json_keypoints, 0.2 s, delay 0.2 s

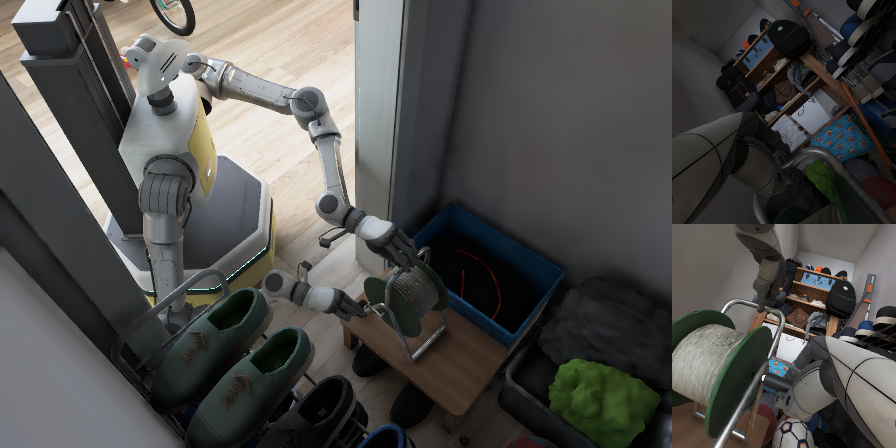R 552 -468 349, 79 -26 -55, 42 -42 81, 0, tips 17 42 133, 18 54 134, 7 49 66, -11 46 61. L 659 -422 501, 64 -46 -61, -43 44 -79, 7, tips 17 -41 132, 25 -64 136, 7 -65 137, -11 -64 131. Camera 508 -1105 1541, -1 62 -79, 100 -3 -3
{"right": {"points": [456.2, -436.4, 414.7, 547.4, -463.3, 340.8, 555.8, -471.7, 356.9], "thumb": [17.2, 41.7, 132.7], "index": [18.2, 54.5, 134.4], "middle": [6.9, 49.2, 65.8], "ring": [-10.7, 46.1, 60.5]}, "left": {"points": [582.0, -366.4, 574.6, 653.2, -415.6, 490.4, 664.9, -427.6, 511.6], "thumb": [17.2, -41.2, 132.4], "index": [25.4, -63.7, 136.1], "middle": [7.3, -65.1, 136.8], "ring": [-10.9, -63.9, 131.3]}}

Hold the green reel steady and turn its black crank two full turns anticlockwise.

{"right": {"points": [474.6, -452.7, 369.9, 559.7, -473.8, 287.4, 569.3, -483.3, 302.1], "thumb": [17.2, 49.4, 130.9], "index": [18.9, 47.5, 131.8], "middle": [6.8, 48.9, 67.5], "ring": [-10.7, 46.1, 60.4]}, "left": {"points": [581.8, -368.2, 567.2, 653.1, -419.5, 484.8, 662.0, -428.3, 500.4], "thumb": [21.2, -75.2, 114.4], "index": [21.1, -39.0, 124.8], "middle": [5.8, -47.5, 128.6], "ring": [-10.9, -58.0, 129.3]}}
